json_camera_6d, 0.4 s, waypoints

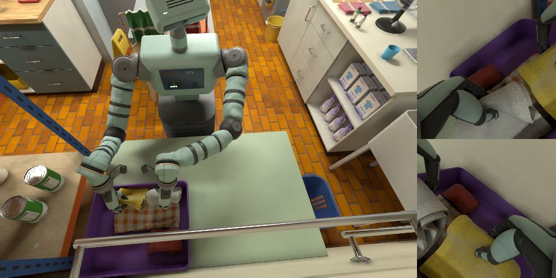R -322 245 737, 19 35 92, 7 93 -37, 4, tips 13 29 105, 14 47 104, 4 46 103. L -177 234 741, -23 33 92, -8 -94 32, 5, tips 13 -29 105, 19 -45 104, 4 -47 104. Base. Camera 1716, 1 -50 -86
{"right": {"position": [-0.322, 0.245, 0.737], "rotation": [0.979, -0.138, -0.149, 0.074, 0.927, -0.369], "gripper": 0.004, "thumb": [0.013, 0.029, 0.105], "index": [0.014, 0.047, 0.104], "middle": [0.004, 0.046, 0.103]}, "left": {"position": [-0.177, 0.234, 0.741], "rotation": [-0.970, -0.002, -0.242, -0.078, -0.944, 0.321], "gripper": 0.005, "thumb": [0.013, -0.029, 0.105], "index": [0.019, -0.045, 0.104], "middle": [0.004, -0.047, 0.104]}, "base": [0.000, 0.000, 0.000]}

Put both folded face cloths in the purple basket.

{"right": {"position": [-0.322, 0.253, 0.738], "rotation": [0.980, -0.132, -0.151, 0.073, 0.937, -0.342], "gripper": 0.000, "thumb": [0.016, 0.058, 0.091], "index": [0.017, 0.030, 0.097], "middle": [0.004, 0.041, 0.101]}, "left": {"position": [-0.176, 0.241, 0.740], "rotation": [-0.970, 0.009, -0.243, -0.078, -0.958, 0.275], "gripper": 0.000, "thumb": [0.016, -0.060, 0.090], "index": [0.016, -0.029, 0.097], "middle": [0.004, -0.039, 0.101]}, "base": [0.000, 0.000, 0.000]}
